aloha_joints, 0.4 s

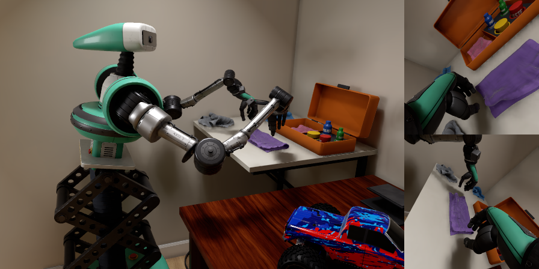R joints 62 41 -23 87 86 -80 -41, 606 -201 109, 17 20 -96, 42 87 26, 24, tips 15 27 125, 21 66 125, 4 67 125, -13 67 122, -27 69 109. L joints 71 12 -40 85 20 -98 33, 644 77 84, 1 11 -99, -100 2 -1, 24, tips 15 -27 125, 21 -67 125, 4 -67 125, -12 -67 121, -28 -68 109. Torso joints 189. Base. Camera -102 -1298 498, 33 89 -31, 94 -35 1
[1.238, 0.215, -0.702, 1.489, 0.343, -1.702, 0.573, 0.25, 0.015, -0.027, 0.125, 0.021, -0.067, 0.125, 0.004, -0.067, 0.125, -0.012, -0.067, 0.121, -0.028, -0.068, 0.109, 1.075, 0.715, -0.403, 1.518, 1.502, -1.392, -0.709, 0.25, 0.015, 0.027, 0.125, 0.021, 0.066, 0.125, 0.004, 0.067, 0.125, -0.013, 0.067, 0.122, -0.027, 0.069, 0.109, 0.189, 0.000, 0.000, 0.000]

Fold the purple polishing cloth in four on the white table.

[1.169, 0.244, -0.728, 1.536, 0.328, -1.646, 0.555, 0.25, 0.015, -0.027, 0.125, 0.021, -0.067, 0.126, 0.004, -0.068, 0.125, -0.012, -0.067, 0.121, -0.028, -0.069, 0.109, 1.074, 0.715, -0.404, 1.517, 1.501, -1.391, -0.710, 0.25, 0.015, 0.027, 0.124, 0.021, 0.067, 0.125, 0.004, 0.067, 0.125, -0.013, 0.066, 0.122, -0.028, 0.069, 0.109, 0.189, 0.000, 0.000, 0.000]
